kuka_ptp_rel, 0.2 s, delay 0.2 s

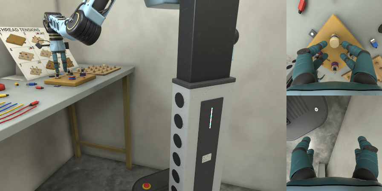R joints -11 5 -10 25 -53 -1 89, 134 -260 528, 22 -1 -98, 88 -42 20, 112, tips 19 -66 131, 19 66 131, -19 66 131, -19 -66 131. L joints -6 31 21 99 32 -102 167, 365 469 908, 0 0 -100, 100 -1 0, 33, tips 19 25 131, 19 -25 131, -19 -25 131, -19 24 131. Torso joints 830. Base. Camera -653 503 1076, 86 -40 -31, -42 -91 -1

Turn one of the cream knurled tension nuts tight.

L: PTP_REL {A1 -0.02, A2 0.01, A3 0.01, A4 -0.07, A5 0.00, A6 0.07, A7 -0.04}
L: GRIP(24.0)
L: SET_thumb({thumb_x 0.0, thumb_y -3.5, thumb_z 0.0})
L: SET_index({index_x 0.0, index_y 4.3, index_z 0.0})
L: SET_middle({middle_x 0.0, middle_y 4.6, middle_z 0.0})
L: SET_ring({ring_x 0.0, ring_y -3.6, ring_z -0.1})
